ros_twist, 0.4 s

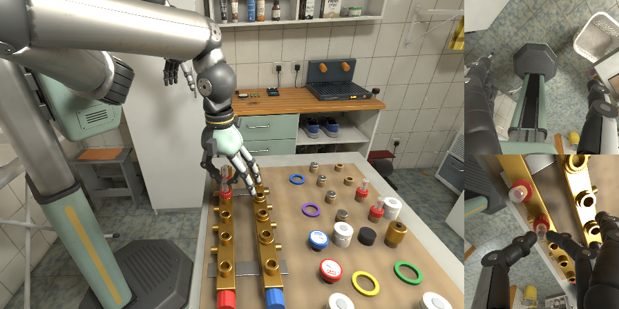R 173 -536 134, 1 0 -100, 40 -92 0, 10, tips 0 -15 144, 23 77 145, 0 13 146, -23 78 145. L 408 -47 239, 0 0 -100, 0 -100 0, 126, tips 0 76 145, 23 -74 147, 0 -74 147, -23 -74 147. Base. Camera -132 -881 482, 60 61 -52, 70 -71 -4

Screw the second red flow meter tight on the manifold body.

right_twist: {linear: {x: -0.001, y: 0.001, z: 0.003}, angular: {x: 0.00, y: 0.00, z: 0.05}}
right_gripper: {position: 0.011}
right_thumb: {thumb_x: 0.000, thumb_y: -0.035, thumb_z: 0.014}
right_index: {index_x: 0.000, index_y: 0.000, index_z: 0.000}
right_middle: {middle_x: 0.000, middle_y: 0.054, middle_z: 0.024}
right_ring: {ring_x: 0.000, ring_y: 0.000, ring_z: 0.000}
left_twist: {linear: {x: 0.000, y: 0.000, z: 0.000}, angular: {x: 0.00, y: 0.00, z: 0.00}}
left_gripper: {position: 0.126}
left_thumb: {thumb_x: 0.000, thumb_y: 0.000, thumb_z: 0.000}
left_index: {index_x: 0.000, index_y: 0.000, index_z: 0.000}
left_middle: {middle_x: 0.000, middle_y: 0.000, middle_z: 0.000}
left_ring: {ring_x: 0.000, ring_y: 0.000, ring_z: 0.000}
cmd_vel: {linear: {x: 0.000, y: 0.000}, angular: {z: 0.000}}
